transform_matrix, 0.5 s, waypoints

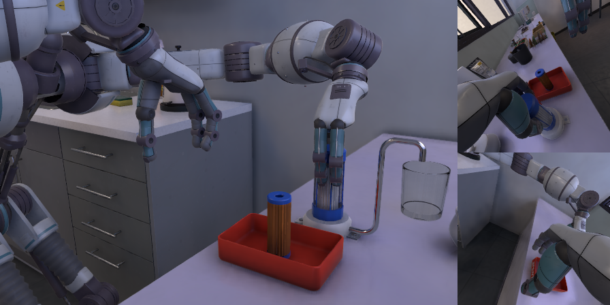R 594 -215 192, -1 0 -100, 45 89 0, 85, tips 21 5 154, 30 111 155, 6 111 155. L 839 -77 122, 0 -1 -100, 2 100 -1, 47, tips 21 -22 153, 30 -91 155, 5 -88 155. Camera 907 -807 367, -33 90 -28, 94 34 -2
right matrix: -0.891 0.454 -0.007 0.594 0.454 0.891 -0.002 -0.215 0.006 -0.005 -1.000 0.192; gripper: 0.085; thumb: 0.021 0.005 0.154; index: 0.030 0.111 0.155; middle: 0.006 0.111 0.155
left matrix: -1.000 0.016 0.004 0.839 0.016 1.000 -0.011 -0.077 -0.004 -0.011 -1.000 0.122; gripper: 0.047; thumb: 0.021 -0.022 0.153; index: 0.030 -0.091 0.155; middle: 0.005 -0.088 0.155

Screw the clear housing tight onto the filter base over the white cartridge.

right matrix: -0.891 0.453 -0.006 0.594 0.453 0.891 -0.001 -0.214 0.005 -0.004 -1.000 0.192
left matrix: -0.999 0.054 -0.004 0.838 0.054 0.999 -0.006 -0.075 0.004 -0.006 -1.000 0.123; gripper: 0.059; thumb: 0.021 -0.016 0.153; index: 0.030 -0.099 0.155; middle: 0.006 -0.098 0.155
